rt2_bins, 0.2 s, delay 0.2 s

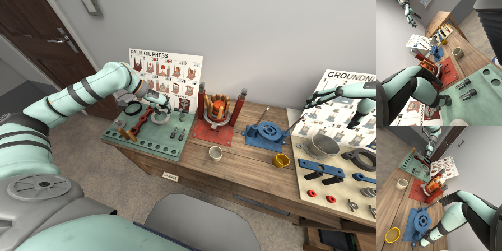R 466 -254 294, -1 0 -100, 50 87 0, 81, tips 13 -10 103, 18 89 104, 3 90 105. L 446 249 174, 6 -1 -100, -29 96 -3, 14, tips 13 -20 104, 13 -59 105, 5 -36 62. Base. Head 18 46. Camera 150 25 568, 54 21 -82, 30 -95 -5

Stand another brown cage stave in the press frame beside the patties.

0 128 128 128 128 128 128 0 128 128 128 128 128 128 128 128 128 108 159 120 129 130 112 209 128 128 128 128 128 128 128 128 128 128 128 128 128 128
